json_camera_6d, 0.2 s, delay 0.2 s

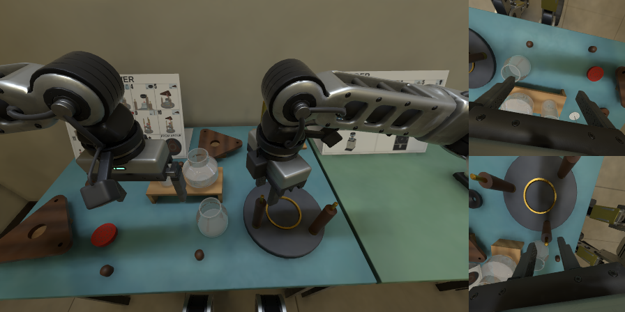R 66 70 358, 0 69 72, 39 67 -64, 38. L -160 74 337, 0 69 72, -100 0 0, 110. Base. Head 0 46. Camera 498, 0 -69 -72
{"right": {"position": [0.066, 0.070, 0.358], "rotation": [0.921, -0.280, 0.270, 0.389, 0.667, -0.636], "gripper": 0.038}, "left": {"position": [-0.160, 0.074, 0.337], "rotation": [0.001, 0.719, -0.695, -1.000, 0.001, -0.001], "gripper": 0.110}, "base": [0.000, 0.000, 0.000], "head": [0.000, 0.803]}

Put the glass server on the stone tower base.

{"right": {"position": [0.140, 0.053, 0.336], "rotation": [0.515, -0.616, 0.597, 0.857, 0.371, -0.357], "gripper": 0.048}, "left": {"position": [-0.160, 0.074, 0.337], "rotation": [0.001, 0.720, -0.694, -1.000, 0.001, -0.001], "gripper": 0.110}, "base": [0.000, 0.000, 0.000], "head": [0.000, 0.804]}
